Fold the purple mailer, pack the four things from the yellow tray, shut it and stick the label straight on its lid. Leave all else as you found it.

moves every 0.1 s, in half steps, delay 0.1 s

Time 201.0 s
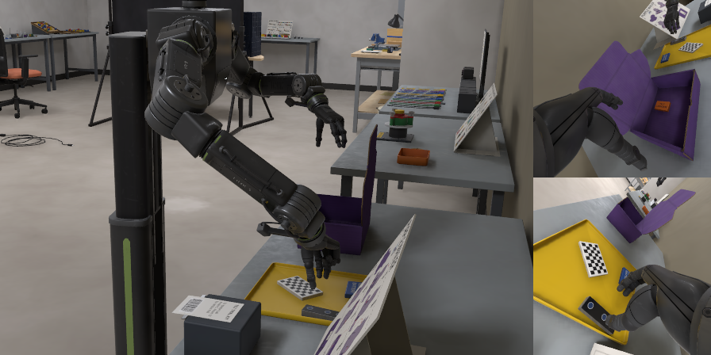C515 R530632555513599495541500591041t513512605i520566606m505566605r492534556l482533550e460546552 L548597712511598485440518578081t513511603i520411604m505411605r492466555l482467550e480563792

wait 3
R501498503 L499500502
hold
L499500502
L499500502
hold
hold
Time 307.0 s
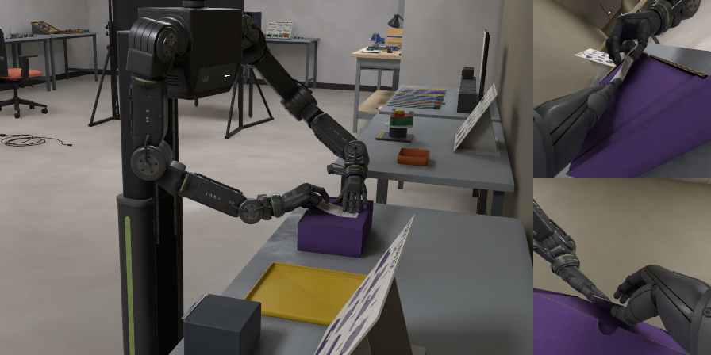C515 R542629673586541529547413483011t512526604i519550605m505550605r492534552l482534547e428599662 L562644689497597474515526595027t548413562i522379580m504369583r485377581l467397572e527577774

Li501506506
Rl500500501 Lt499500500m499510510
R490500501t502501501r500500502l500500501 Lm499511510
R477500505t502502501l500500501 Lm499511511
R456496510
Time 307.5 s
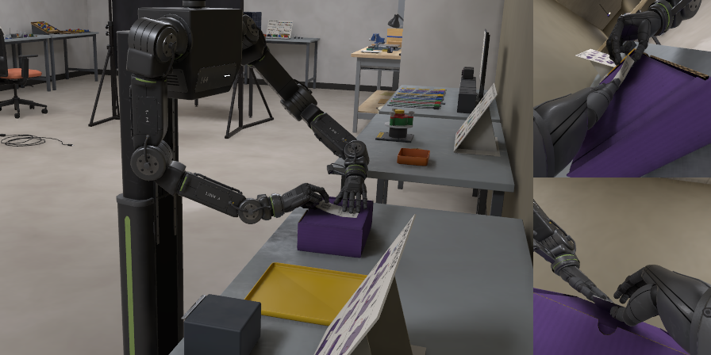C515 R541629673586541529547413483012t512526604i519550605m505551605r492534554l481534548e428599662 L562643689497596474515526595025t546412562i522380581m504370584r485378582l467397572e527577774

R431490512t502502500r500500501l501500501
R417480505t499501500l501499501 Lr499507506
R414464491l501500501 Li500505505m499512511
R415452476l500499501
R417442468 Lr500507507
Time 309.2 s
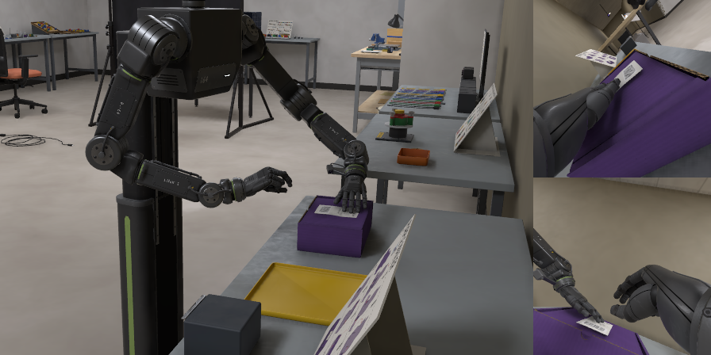C515 R516617670586541529547413483010t513528605i519550605m505551605r492534556l482532550e400592659 L562643689497596474515526595025t546413562i523380582m504371585r485379582l467397572e527577774

Lr501505505
Li500503504
hold
R498496492499500502500t500498500i501503501m500502500 L498510504511500501500
R486484456497500510500t500492500i501508501m500508500 L491484509515500502500i500503503
R473472417493502521500t500487499i500513500m500513500 L481460514518500501500i500504504m500514512
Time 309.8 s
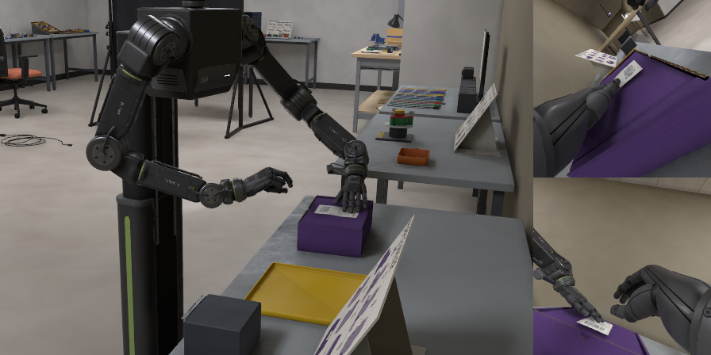C515 R516617670586541529547413483010t513528605i520551605m505551605r492534556l482532550e400592659 L562643689497596474515526595025t546413562i522380582m504371585r485379582l467397572e527577774

R463460386489502528500t500483500i500516500m500517500 L453458520
R457454376490502531500t500485500i500515500m500515500 L428472522511500501500i500498498m501510508r500499499
R456452373490502531500t500490500i500510500 L419504522i500497496m501505504r499496496
R456452373490504531500 L432528520i500497496m500495496r499495495
R459454372489504533500 L456544514i500498498m500490492
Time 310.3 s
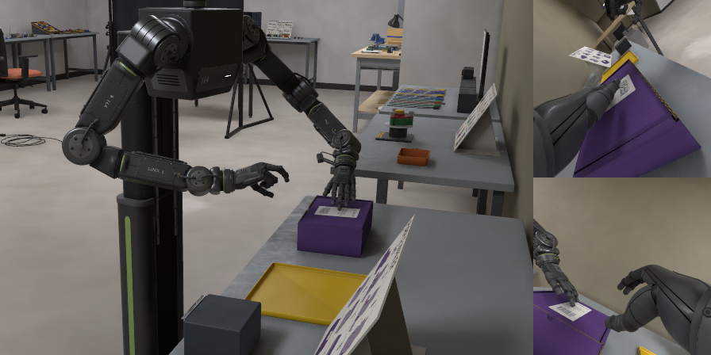C515 R509610648577559525563423488050t513509605i520571606m505571606r492534556l482532550e390584637 L552638693497598481514519597017t546413562i522381584m504384597r486381585l467397572e528571783

R462458379488504530500 L476548510m501492493
R474470415493502521500 L491536504m503497497
R487484457 Li500500499
Li500501501m503503504r501503504
Lr501504505
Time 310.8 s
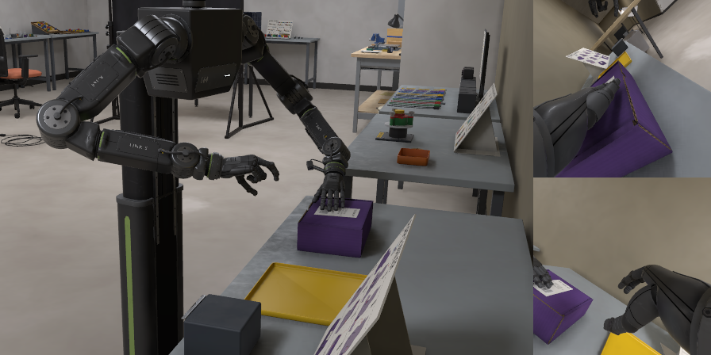C515 R502603627565573520576435491053t513507605i520572606m505572605r492534556l482532550e385567614 L547644694496598479514521597028t546413562i522377578m502367580r484375578l467397571e524573785

Li500503503r501505506
Li500504504m503505507r502506507
L497490501m503506507
R498500499 L496456503i501503504m503508509
L494422511504502500500i501503504m503509510r502506507
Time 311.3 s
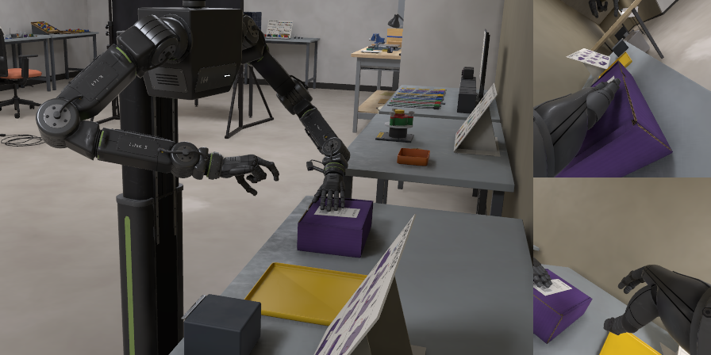C515 R502603626565573520576435491053t513507605i520572606m505572605r492534556l482532550e385567614 L547644694496598479514521597027t546413562i522378579m503367581r485376579l467397571e524573785

L492400523497504501500i500501502m501506507
L485396540490506501500i499500500m498499499r499499499
L480398553483508502500m498496496r499497497
L475402562479508505500i500499499
L474404563478508506500
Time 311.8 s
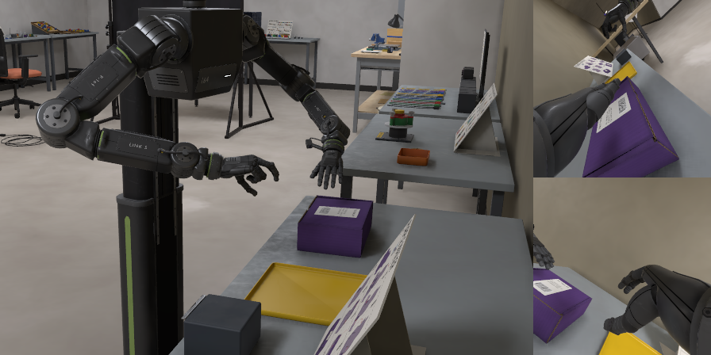C515 R502603626565573520576435491053t513507605i520572606m505572605r492534556l482532550e384567614 L544625699496597476516524596023t546413562i522380582m504373588r486380583l467397571e525562795

L474406563478508506500
L474406563479510505500
L480422553482508504500
L487452532
hold
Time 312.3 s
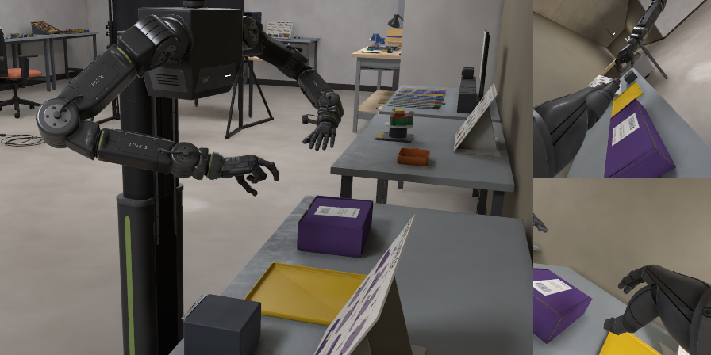C515 R502603626565573520576435491053t513507605i520572606m505572605r492534556l482532550e385567614 L539606712491592463521538590025t546413562i522379581m504371586r485378582l467397572e520545810

hold
L500498500
hold
hold
hold
R497498501 L498500504
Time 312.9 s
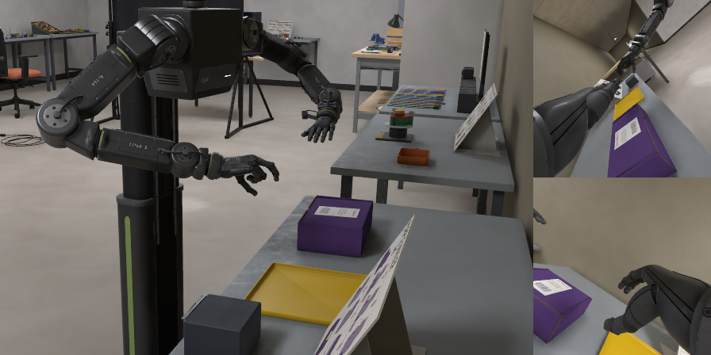C515 R502603626565573520576435491053t513507605i520572606m505572605r492534556l482532550e385567614 L539603714490591461521541589025t546413562i522379581m504371586r485378582l467397572e520543811

R496498503
hold
hold
hold
hold
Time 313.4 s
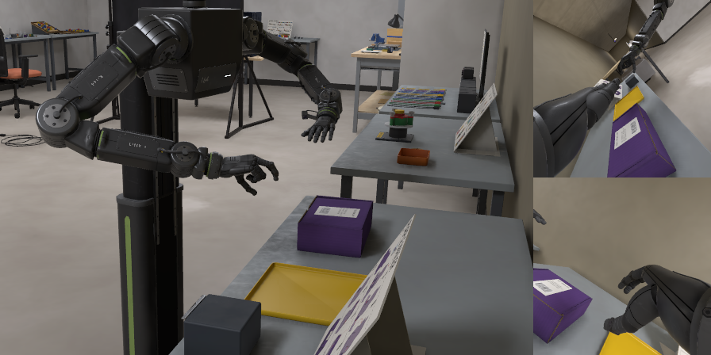C515 R501603627565573520576436491053t513507605i520572606m505572605r492534556l482532550e384567614 L539603714490591461521541589025t546413562i522379581m504371586r485378582l467397572e520543811

hold
hold
hold
hold
hold
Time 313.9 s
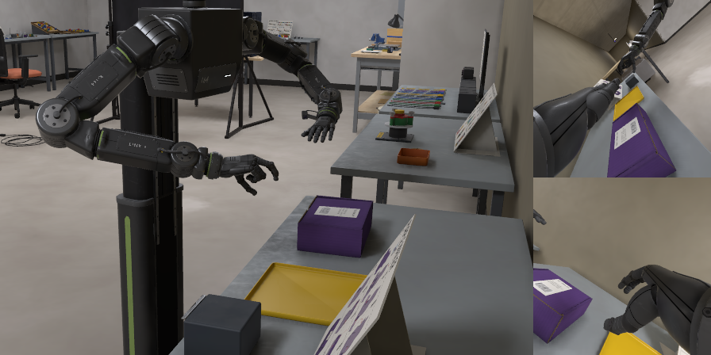C515 R501603627565573520576435491053t513507605i520572606m505572605r492534556l482532550e384567614 L539603714490591461521541589025t546413562i522379581m504371586r485378582l467397572e520543811

done
